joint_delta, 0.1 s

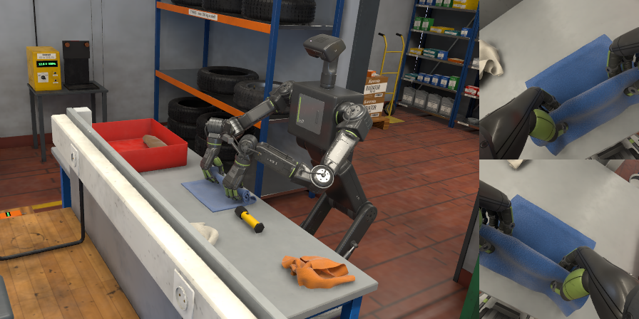R joints 50 21 -46 90 49 -100 52, 486 -79 882, -47 17 -86, 88 0 -48, 10, tips 16 33 125, 21 59 126, 4 58 125, -13 55 122, -28 55 109. L joints 50 18 -45 88 47 -101 50, 490 70 884, -48 -17 -86, -87 1 48, 14, tips 15 -31 125, 21 -60 126, 4 -60 125, -13 -58 122, -27 -59 109. Torso joints 431. Base. Camera 1439 1481 1670, -52 -78 -36, -84 53 8

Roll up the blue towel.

R494507496522481514506507t499496500i500505499m500507500r500510499l500509500 L493507500520488514504506t499503499i500495500m500494500r500494499l500493500 B500500500
